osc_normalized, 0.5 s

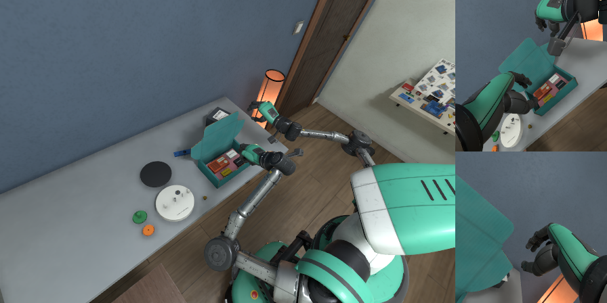R 674 -157 253, 76 -4 -65, 65 10 76, 28, tips 14 16 124, 21 58 125, 4 59 125, -10 40 66, -21 39 60. L 487 36 226, 16 -4 -99, -97 21 -16, 38, tips 20 -44 122, 21 -97 125, 4 -97 125, -10 -40 67, -21 -38 61. Base. Camera 247 514 904, 38 -50 -78, -66 -73 15

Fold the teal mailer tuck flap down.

[-0.006, 0.010, -0.057, 0.135, 0.092, -0.044, 0.42, 0.000, 0.000, 0.000, 0.000, 0.000, 0.000, 0.000, 0.000, 0.000, 0.000, 0.000, 0.000, 0.000, 0.000, 0.000, 0.000, 0.000, 0.000, 0.000, 0.000, 0.000, 0.21, 0.000, 0.000, 0.000, 0.000, 0.000, 0.000, 0.000, 0.000, 0.000, 0.000, 0.000, 0.000, 0.000, 0.000, 0.000, 0.000, 0.000, 0.000]
